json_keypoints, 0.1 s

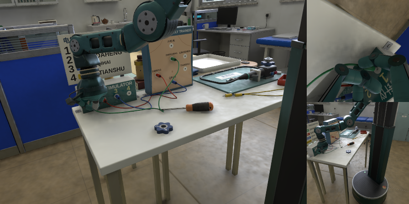R 535 -219 26, 25 -38 -89, 49 -75 46, 16, tips 0 30 106, 9 5 137, -8 5 137. Base. Camera 231 481 348, 11 -92 -39, -99 -8 -7
{"arm": {"points": [504.7, -173.6, 133.0, 526.3, -205.7, 18.0, 543.7, -232.6, 34.4], "thumb": [0.0, 29.5, 106.2], "index": [8.5, 4.9, 136.7], "middle": [-8.2, 4.7, 136.5]}, "base": [0.0, 0.0, 0.000]}

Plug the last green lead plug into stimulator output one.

{"arm": {"points": [506.4, -175.8, 136.6, 531.6, -213.6, 25.0, 541.8, -229.2, 34.6], "thumb": [0.0, 29.4, 106.3], "index": [-1.8, -0.7, 129.4], "middle": [2.5, -1.1, 128.2]}}
